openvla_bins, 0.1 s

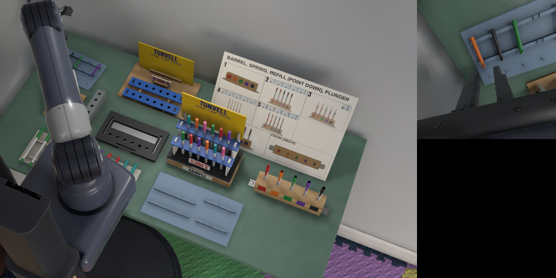R -520 -299 2031, -3 51 86, 85 46 -24, 24. Base. Camera 1689, 4 -51 -86

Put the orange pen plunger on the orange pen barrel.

128 128 128 128 128 127 56 128 128 128
